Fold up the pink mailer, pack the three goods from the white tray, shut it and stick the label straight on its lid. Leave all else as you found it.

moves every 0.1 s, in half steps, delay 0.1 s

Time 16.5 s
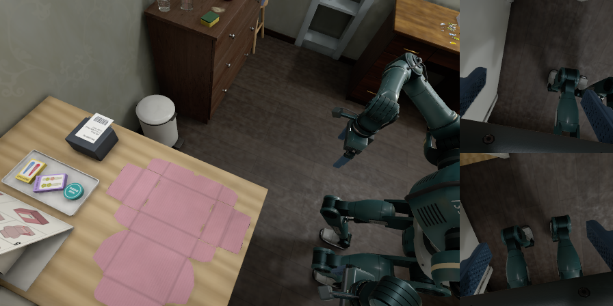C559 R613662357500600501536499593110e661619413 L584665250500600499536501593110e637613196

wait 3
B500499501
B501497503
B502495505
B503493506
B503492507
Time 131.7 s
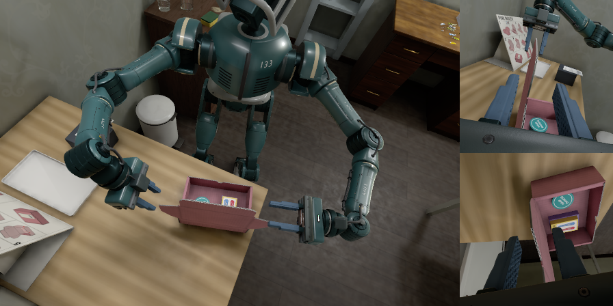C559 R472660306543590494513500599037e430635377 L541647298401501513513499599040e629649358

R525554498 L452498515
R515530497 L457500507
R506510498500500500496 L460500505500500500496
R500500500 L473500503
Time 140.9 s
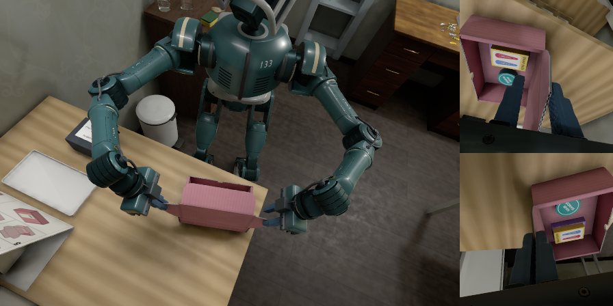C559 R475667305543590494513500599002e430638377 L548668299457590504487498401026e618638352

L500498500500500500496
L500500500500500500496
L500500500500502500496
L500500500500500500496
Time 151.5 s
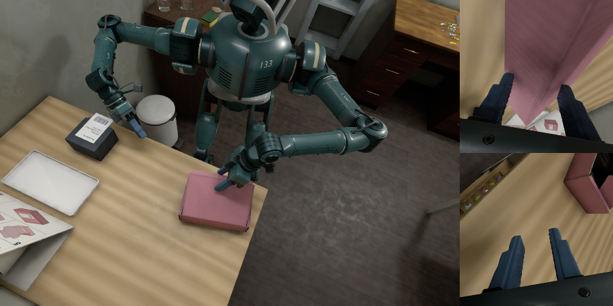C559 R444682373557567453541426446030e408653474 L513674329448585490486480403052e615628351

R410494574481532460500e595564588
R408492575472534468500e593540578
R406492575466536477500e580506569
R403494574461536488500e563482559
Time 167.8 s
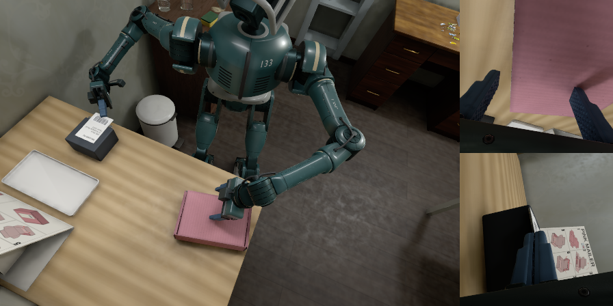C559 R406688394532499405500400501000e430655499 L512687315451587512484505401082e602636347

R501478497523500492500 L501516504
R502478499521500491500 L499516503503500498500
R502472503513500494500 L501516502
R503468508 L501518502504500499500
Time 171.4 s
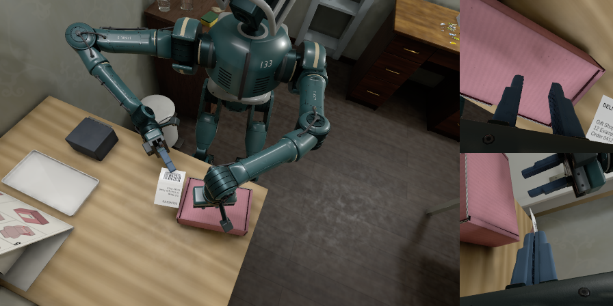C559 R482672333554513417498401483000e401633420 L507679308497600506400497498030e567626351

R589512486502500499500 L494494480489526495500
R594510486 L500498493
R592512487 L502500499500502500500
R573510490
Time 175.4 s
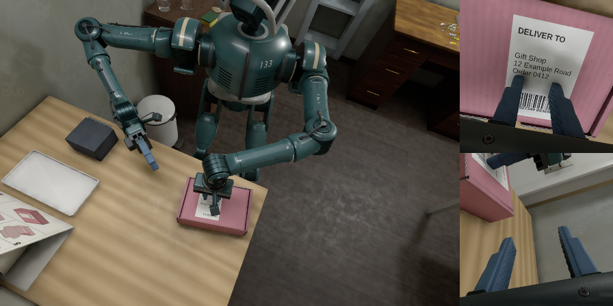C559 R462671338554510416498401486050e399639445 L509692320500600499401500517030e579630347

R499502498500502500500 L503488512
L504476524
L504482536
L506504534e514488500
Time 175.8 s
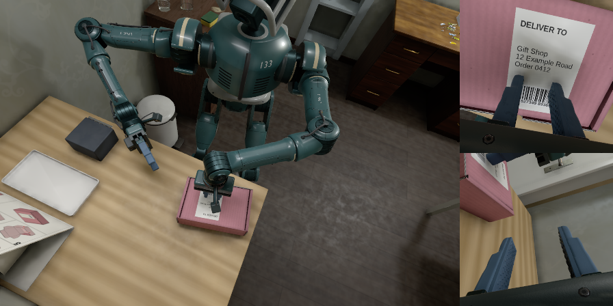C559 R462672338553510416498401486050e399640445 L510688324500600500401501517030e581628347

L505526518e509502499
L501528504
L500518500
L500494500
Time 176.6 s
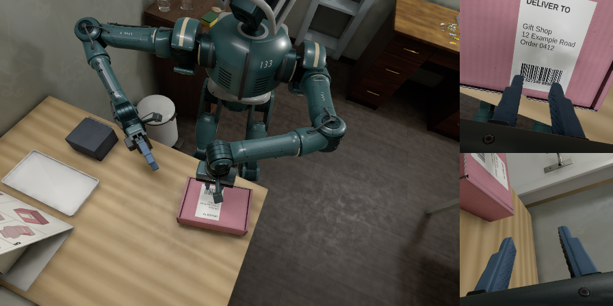C559 R462672338553510416498401486050e399639445 L511683327500600500401500517031e583624348

L586448481500500500540
L597462479
L601466478
R500500500 L601468478502500499500
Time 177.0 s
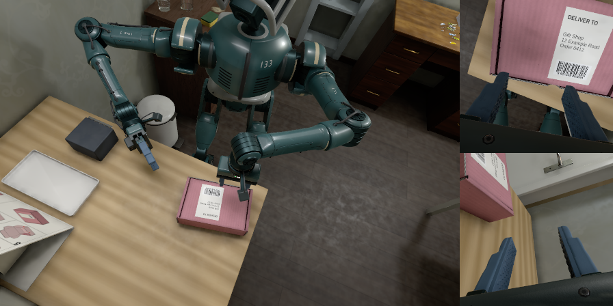C559 R462672338553510416498401486050e399639445 L527670323500600499401500517067e598618349

L602468476
L585472480
L547484491e533492514
Le509492506
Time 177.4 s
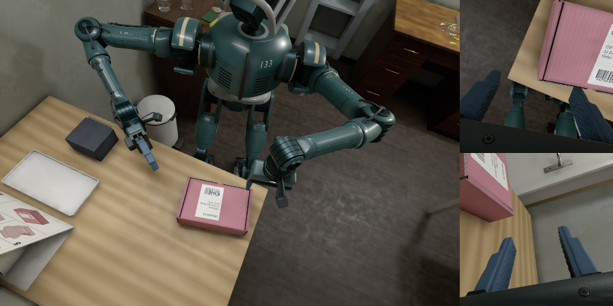C559 R462672338553510416498401486050e399639445 L549663318500600500401500517080e615617353

L500500500500500500500
hold
hold
hold
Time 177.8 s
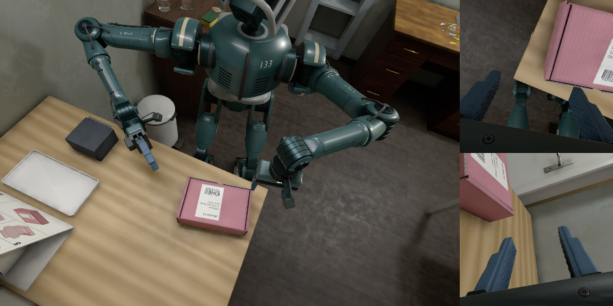C559 R462672338553510416498401486050e399640445 L550663318500600500402500517080e615616354

hold
hold
hold
hold
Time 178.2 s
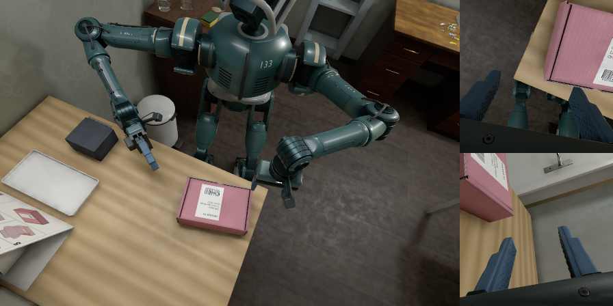C559 R462672338553510416498401486050e399640445 L550663318500600500402500517080e615616354

hold
hold
hold
hold
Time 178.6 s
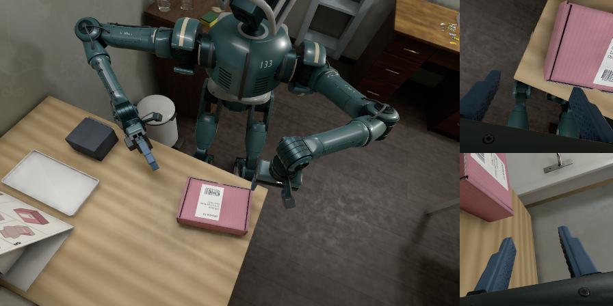C559 R462672338553510416498401486050e399640445 L550663318500600500401500517080e615616354

done
